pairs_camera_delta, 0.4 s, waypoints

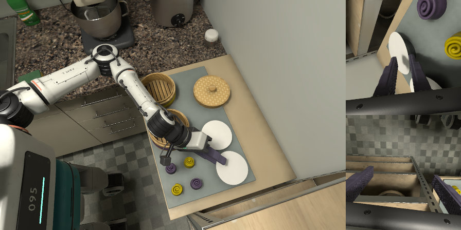R -49 413 425, 3 41 91, -18 -89 41, 128. L 154 153 684, 72 50 48, -60 11 79, 26. Camera 754, -3 -41 -91

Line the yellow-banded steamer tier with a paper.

R: position x=+0 y=+0 z=+0 | L: position x=+0 y=+0 z=+0 rotation rx=+0.1 ry=-0.1 rz=+0.1 grip=-26
